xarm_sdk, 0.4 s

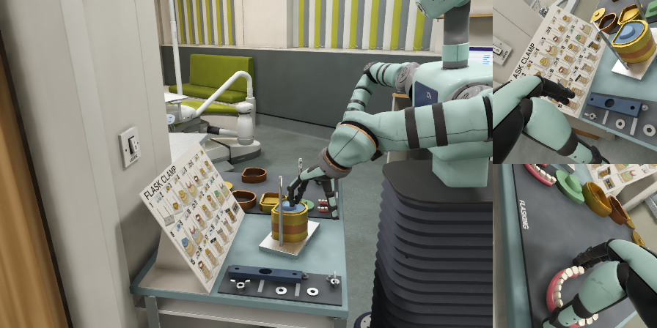R 327 -315 782, 0 0 -100, 82 57 0, 77, tips 13 -6 105, 18 84 106, 3 84 106. L 438 399 1019, 0 0 -100, -77 64 0, 81, tips 13 10 103, 18 -89 104, 3 -90 105. Base. Camera 500 1138 1396, 10 -93 -35, -100 -9 -4
right.set_servo_cartesian([326.6, -314.6, 782.0, -179.8, 0.0, 124.8])
right.set_gripper_position(809)
right.move_thumb(12.7, -5.7, 104.7)
right.move_index(18.0, 83.7, 105.7)
right.move_middle(3.4, 83.6, 105.6)
left.set_servo_cartesian([437.8, 398.9, 1019.2, -179.8, -0.1, -129.7])
left.set_gripper_position(850)
left.move_thumb(12.7, 10.3, 103.3)
left.move_index(17.8, -89.1, 104.3)
left.move_middle(3.5, -89.6, 105.2)
base.move(0.0, 0.0, 0.0)

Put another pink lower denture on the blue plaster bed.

right.set_servo_cartesian([327.0, -315.1, 782.0, -179.8, 0.1, 124.8])
right.set_gripper_position(665)
right.move_thumb(12.8, 1.4, 104.8)
right.move_index(17.9, 76.7, 105.7)
right.move_middle(3.5, 75.9, 105.5)
left.set_servo_cartesian([437.6, 399.2, 1019.2, -179.8, 0.0, -129.7])
base.move(0.1, -0.2, 0.0)
